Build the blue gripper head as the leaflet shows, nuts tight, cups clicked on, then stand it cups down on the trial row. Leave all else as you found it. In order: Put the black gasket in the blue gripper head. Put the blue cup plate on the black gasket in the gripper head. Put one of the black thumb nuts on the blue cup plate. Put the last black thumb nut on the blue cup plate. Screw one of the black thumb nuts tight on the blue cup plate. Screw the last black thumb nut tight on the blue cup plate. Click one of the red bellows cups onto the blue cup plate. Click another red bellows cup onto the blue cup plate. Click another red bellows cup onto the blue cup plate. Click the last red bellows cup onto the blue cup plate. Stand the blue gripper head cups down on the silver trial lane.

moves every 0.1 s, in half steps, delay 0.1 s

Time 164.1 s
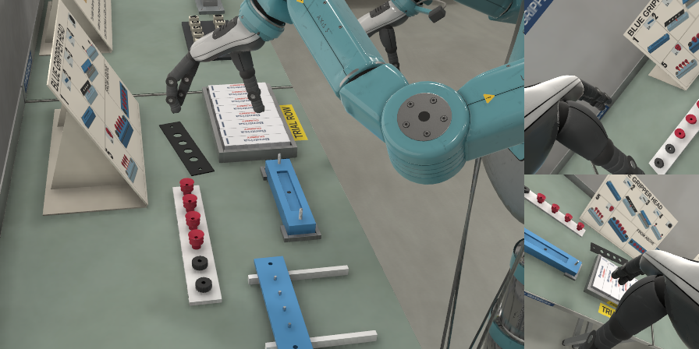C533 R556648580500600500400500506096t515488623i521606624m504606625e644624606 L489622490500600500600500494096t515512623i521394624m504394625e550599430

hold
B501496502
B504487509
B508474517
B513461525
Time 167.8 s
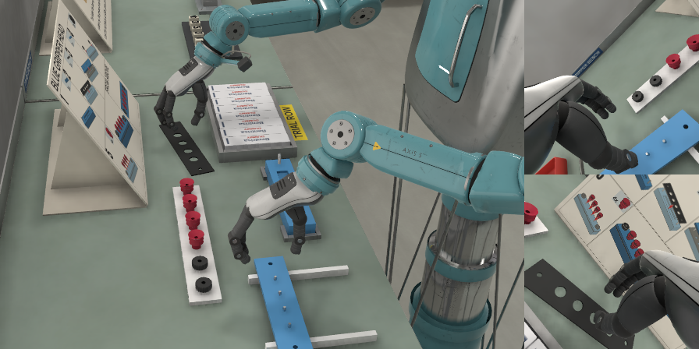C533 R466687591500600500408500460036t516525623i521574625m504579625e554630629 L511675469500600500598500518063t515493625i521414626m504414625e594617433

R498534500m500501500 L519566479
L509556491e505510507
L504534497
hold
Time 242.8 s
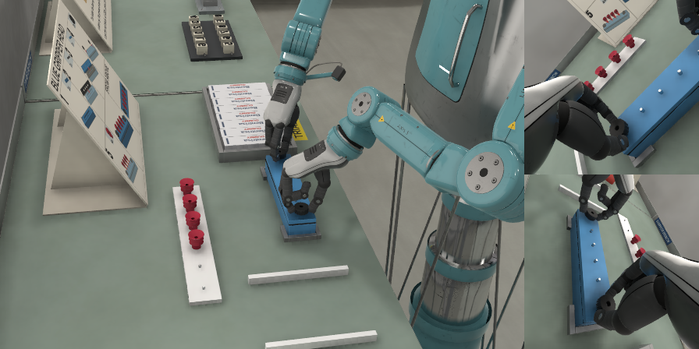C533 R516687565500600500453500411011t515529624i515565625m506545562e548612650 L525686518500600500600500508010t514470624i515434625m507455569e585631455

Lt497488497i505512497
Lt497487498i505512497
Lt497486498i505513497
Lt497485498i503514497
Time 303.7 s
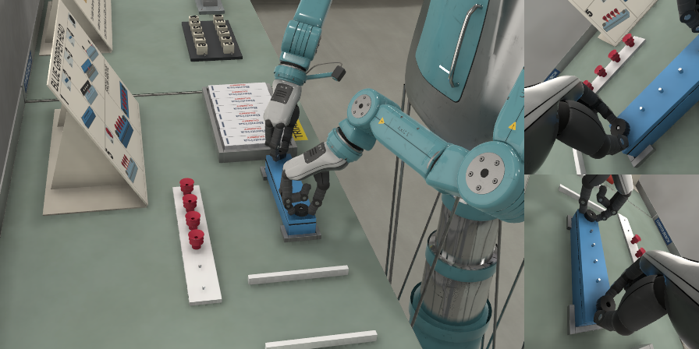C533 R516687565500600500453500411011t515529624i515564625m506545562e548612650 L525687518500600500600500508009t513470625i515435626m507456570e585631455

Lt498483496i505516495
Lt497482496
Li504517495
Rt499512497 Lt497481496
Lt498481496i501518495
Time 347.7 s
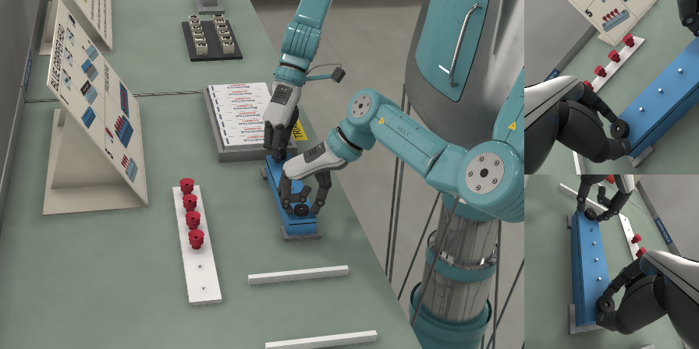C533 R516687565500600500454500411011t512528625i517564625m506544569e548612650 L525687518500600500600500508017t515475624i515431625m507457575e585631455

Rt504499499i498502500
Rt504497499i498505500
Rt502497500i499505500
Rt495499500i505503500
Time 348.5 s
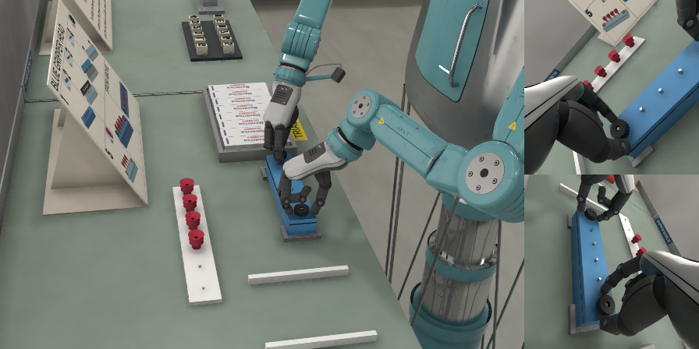C533 R516687565500600500453500411012t502528624i528565625m506544569e548612650 L525687518500600500600500508017t515475624i515431625m507457575e585631455

Rt505511499i497490498
Rt509511499i494489497
Rt510507499i495493498
Ri495493498
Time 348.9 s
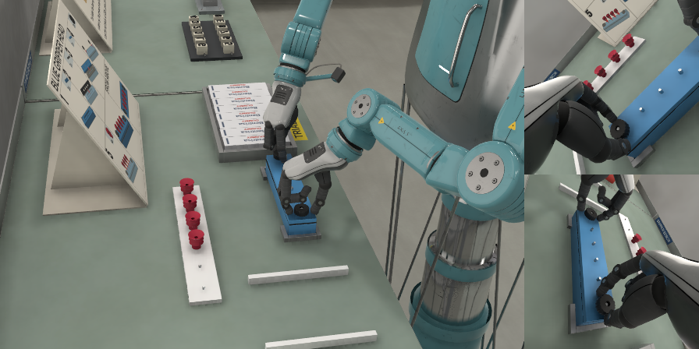C533 R516687565500600500453500412002t501535624i529558624m506544569e548612650 L525687518500600500600500508017t515475624i515431625m507457575e585631455

Rt510506499i495494498
Rt511506498i494494497
Rt511507498i493494497
Rt512508498i493494497
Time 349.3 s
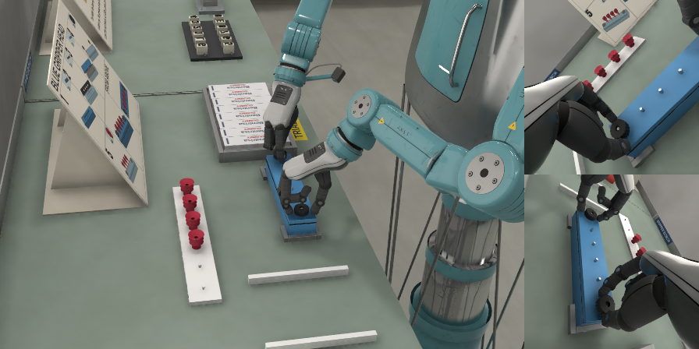C533 R516687565500600500454500411006t505531624i526561625m506544569e548612650 L525687518500600500600500508017t515475624i515431625m507457575e585631455

Rt512509497i493492497
Rt512511497i495491497
hold
Rt506501499i498501500
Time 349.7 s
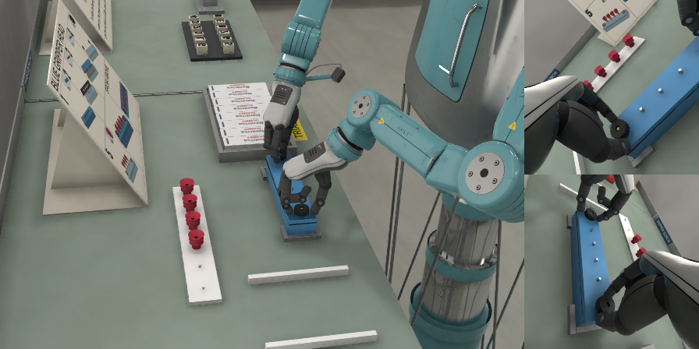C533 R516687565500600500454500411011t513528625i517564625m506544569e548612650 L525687518500600500600500508017t515475624i515431625m507457575e585631455

Rt504498499i498504500
Rt503497499i498505500
Rt498498500i503504500
Rt490500500i510500500
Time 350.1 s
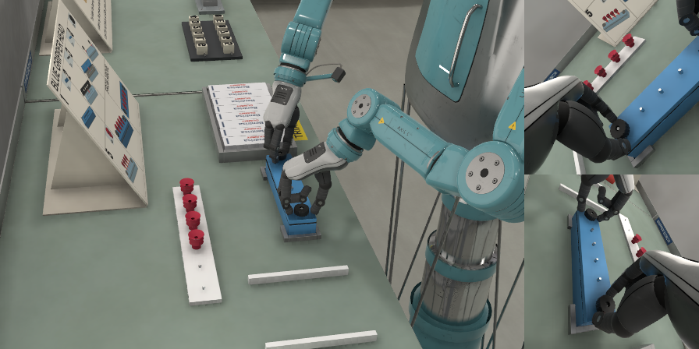C533 R516687565500600500454500411015t516525624i515568625m506544569e548612650 L525687518500600500600500508017t515475624i515431625m507457575e585631455

Rt485505500i515496500
Rt485508500i514493500
Rt492509500i507492499
Rt501510500i499491499
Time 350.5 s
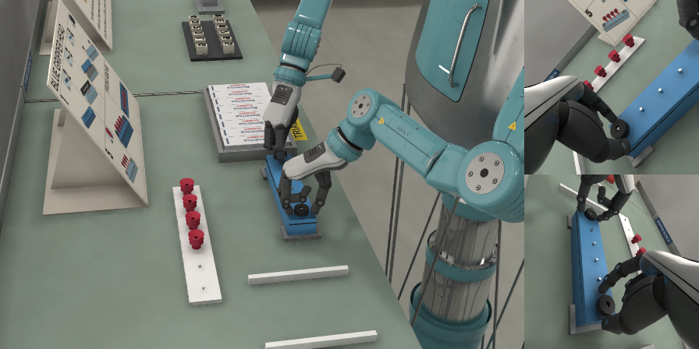C533 R516687565500600500453500411009t500529624i531564625m506544569e548612650 L525687518500600500600500508017t515475624i515431625m507457575e585631455

Rt507511499i494489498
Rt510508500
Ri495493498
Rt510506499i495494497
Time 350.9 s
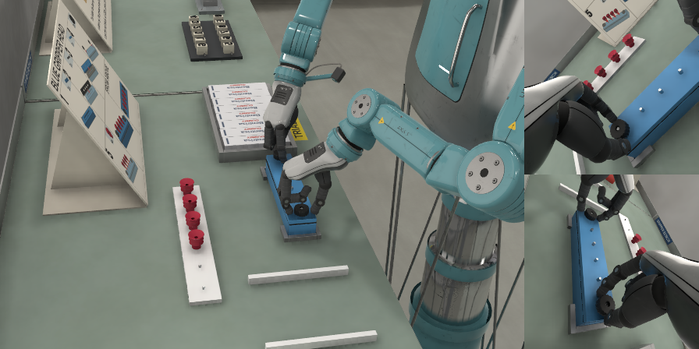C533 R516687565500600500453500411002t502534625i529558625m506544569e548612650 L525687518500600500600500508017t515475624i515431625m507457575e585631455

Rt510506498i494494497
Rt511507498i494494497
Rt512508497i494494497
Rt512509497i493493497
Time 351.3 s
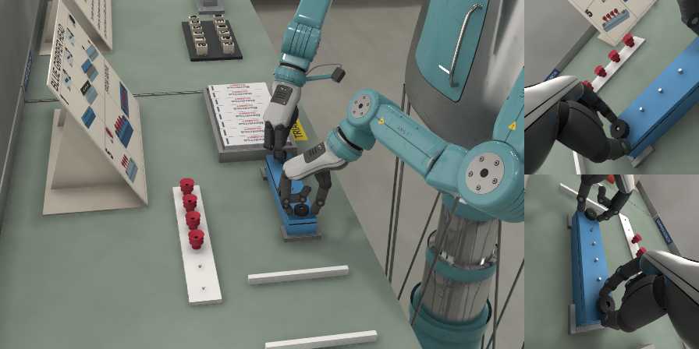C533 R516687565500600500454500411007t505531624i524562625m506544569e548612650 L525687518500600500600500508017t515475624i515431625m507457575e585631455

Rt512510497i494492497
hold
Rt506501499i497501500
Rt504499499i498503500
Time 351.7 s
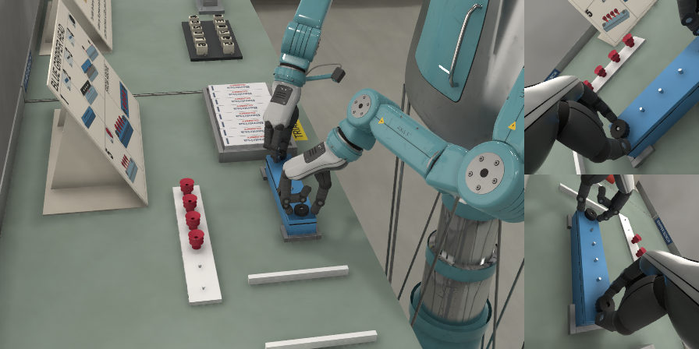C533 R516687565500600500454500411011t513528625i516564625m506544569e548612650 L525687518500600500600500508017t515475624i515431625m507457575e585631455

Rt504497499i498505500
R500502500t501498500i501504500
Rt493499500i507502500
Rt486503500i513498500
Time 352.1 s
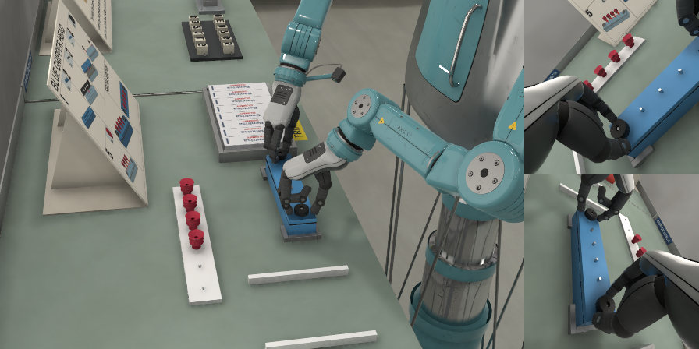C533 R516687565500600500454500411016t516525624i516568625m506544569e548612650 L525687518500600500600500508017t515475624i515431625m507457575e585631455

Rt484507500i515494500
Rt489508500i510492500
Rt498509500i503491499
Rt505511499i496490498
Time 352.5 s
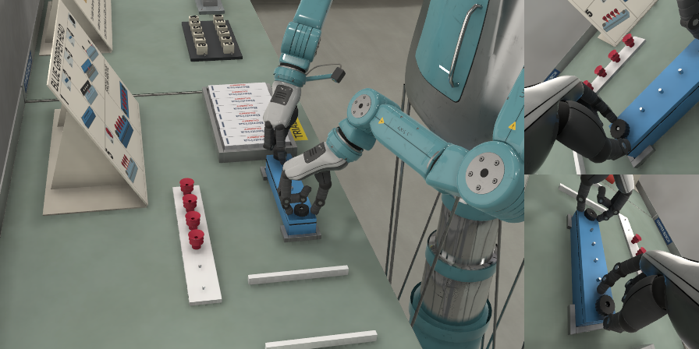C533 R516687565500600500453500411007t499531624i531562625m506544569e548612650 L525687518500600500600500508017t515475624i515431625m507457575e585631455

Rt508511499i493489497
Rt509507499i494493498
Rt510506499i495494498
Rt511506499i495495498
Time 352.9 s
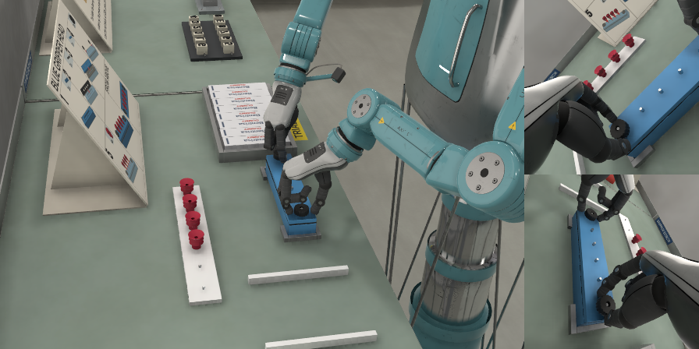C533 R516687565500600500454500411002t501534624i528558625m506544569e548612650 L525687518500600500600500508017t515475624i515431625m507457575e585631455

Rt511507498i494495497
Rt512508498i494494497
Rt512508497i494493497
Rt511509497i494492497
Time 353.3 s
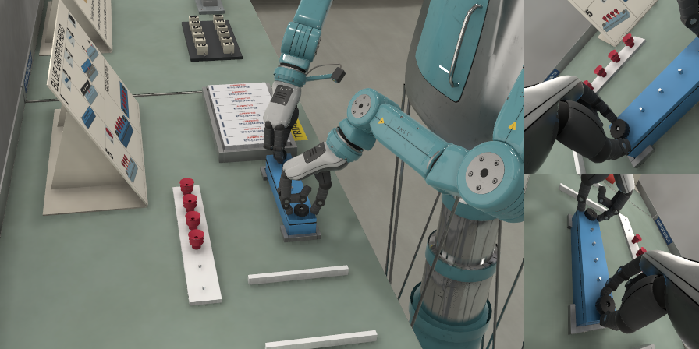C533 R516687565500600500454500411008t507530624i523562625m506544569e548612650 L525687518500600500600500508017t515475624i515431625m507457575e585631455

Rt511511497i495491497
hold
Rt505500499i498502500
Rt505497499i499505500
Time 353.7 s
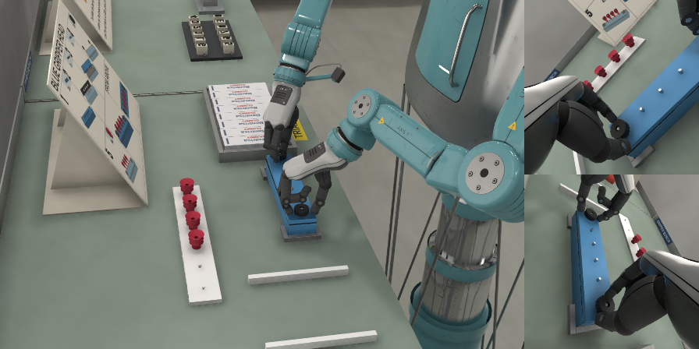C533 R516687565500600500454500411011t513528624i516564625m506544569e548612650 L525687518500600500600500508017t515475624i515431625m507457575e585631455

Rt504497499i499505500
Rt497498500i504504500
Rt488501500i510500500
Rt484506500i515496500
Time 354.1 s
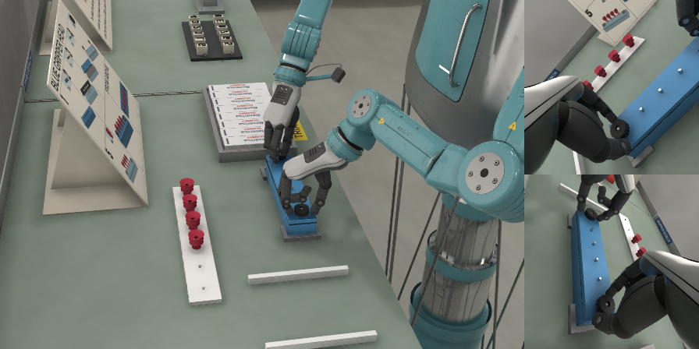C533 R516687565500600500454500411017t514524624i517568625m506544569e548612650 L525687518500600500600500508017t515475624i515431625m507457575e585631455

Rt486508500i513493500
Rt494509500i506492500
Rt503510500i498491499
Rt508512499i494489498
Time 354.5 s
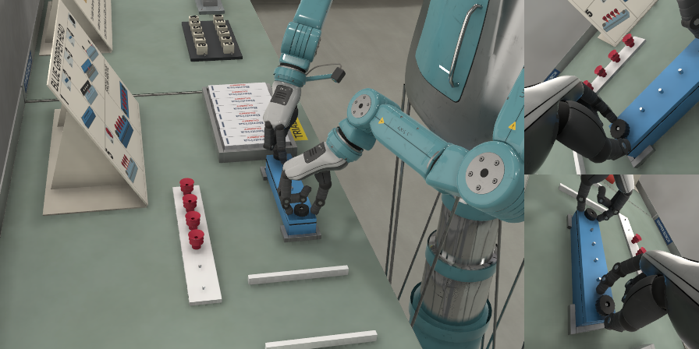C533 R516687565500600500453500411005t499532624i531561625m506544569e548612650 L525687518500600500600500508017t515475624i515431625m507457575e585631455

Rt510508500i494492498
hold
Rt510506499i495494497
Rt511507498i494494497
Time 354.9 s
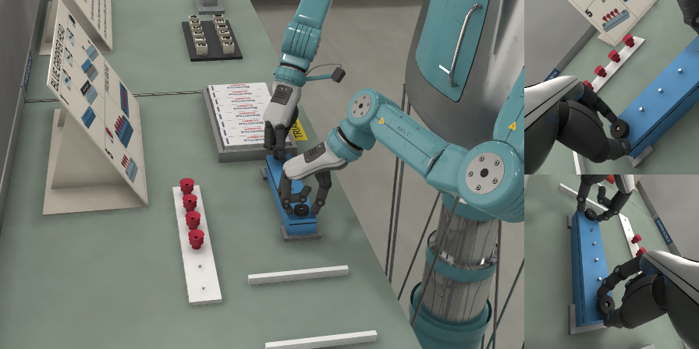C533 R516687565500600500454500411003t502533625i528559625m506544569e548612650 L525687518500600500600500508017t515475624i515431625m507457575e585631455

Rt512507498i493494497
Rt512508497i493494497
Rt512509497i494493497
Rt511510497i495492497
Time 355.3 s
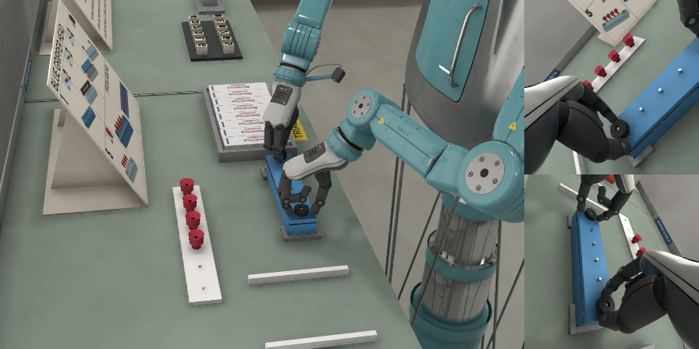C533 R516687565500600500454500411009t508529624i521563625m506544569e548612650 L525687518500600500600500508017t515475624i515431625m507457575e585631455

Rt510511497
Rt505501499i497501500
Rt505498499i498504500
Rt504497499i498505500
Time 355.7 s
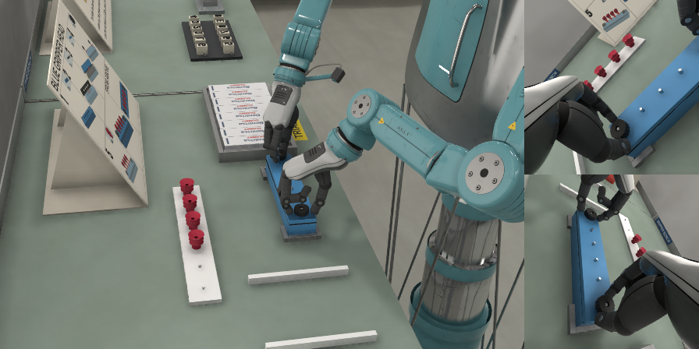C533 R516687565500600500454500411012t513527624i516564625m506544569e548612650 L525687518500600500600500508017t515475624i515431625m507457575e585631455

Rt500498500i501504500
Rt492500500i508501500
Rt485504500i514498500
Rt484507500i515494500
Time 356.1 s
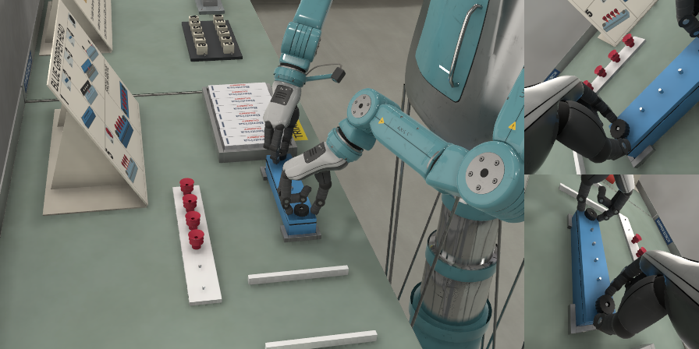C533 R516687565500600500454500411016t511525624i520568625m506544569e548612650 L525687518500600500600500508017t515475624i515431625m507457575e585631455

Rt490508500i509493500
Rt500510500i501491499
Rt507511499i495489498
Rt509511499i494489497
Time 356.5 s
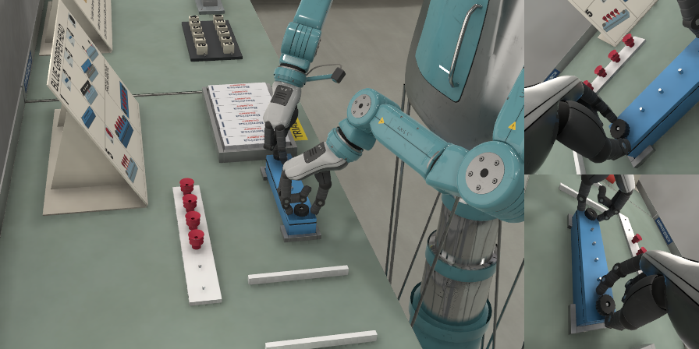C533 R516688565500600500453500411003t500534624i531559624m506544569e548612650 L525687518500600500600500508017t515475624i515431625m507457575e585631455

Rt509507499i495493498
Rt510506499i495494498
Rt510506499i494494498
Rt511507498i493494497
Rt512508498i493494497
